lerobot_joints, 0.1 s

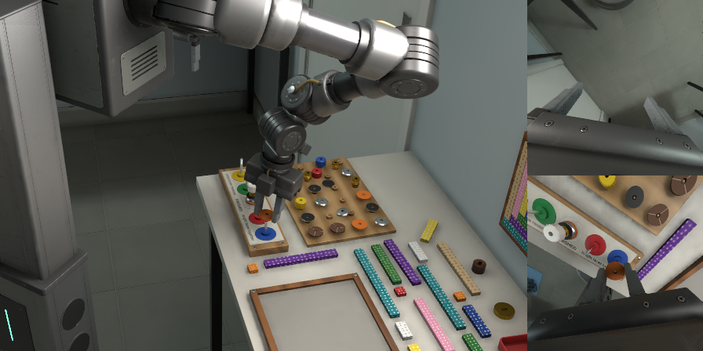R joints 64 51 -122 121 -42 -36 -33, 283 -291 82, 0 12 -99, -1 -99 -12, 32. L joints 38 -6 -6 64 -3 -103 11, 633 172 170, 0 0 -100, 0 100 0, 110. Torso joints 890. Camera -801 -832 1010, 73 37 -57, 48 -88 3
{"right_j1.pos": 63.9, "right_j2.pos": 50.6, "right_j3.pos": -121.6, "right_j4.pos": 121.0, "right_j5.pos": -42.1, "right_j6.pos": -35.6, "right_j7.pos": -33.3, "right_grip.pos": 29, "left_j1.pos": 38.4, "left_j2.pos": -5.6, "left_j3.pos": -6.0, "left_j4.pos": 64.3, "left_j5.pos": -2.9, "left_j6.pos": -103.0, "left_j7.pos": 11.0, "left_grip.pos": 100, "t1.pos": 890.2}

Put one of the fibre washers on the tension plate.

{"right_j1.pos": 62.9, "right_j2.pos": 50.5, "right_j3.pos": -121.5, "right_j4.pos": 120.0, "right_j5.pos": -41.1, "right_j6.pos": -35.6, "right_j7.pos": -34.5, "right_grip.pos": 0, "left_j1.pos": 38.4, "left_j2.pos": -5.6, "left_j3.pos": -6.0, "left_j4.pos": 64.2, "left_j5.pos": -2.9, "left_j6.pos": -103.0, "left_j7.pos": 11.0, "left_grip.pos": 100, "t1.pos": 890.2}
